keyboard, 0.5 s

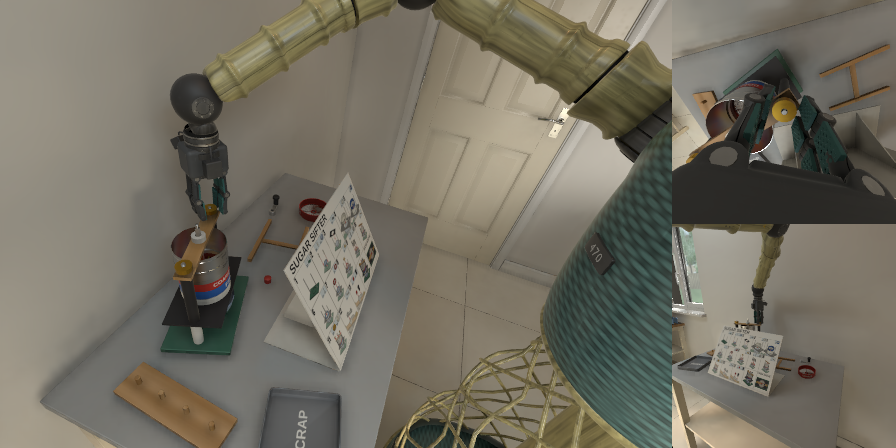R -220 453 602, 0 100 0, 76 0 65, 35. Base. Camera 720, 8 61 79, 99 -14 0

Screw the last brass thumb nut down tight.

> q16 x13
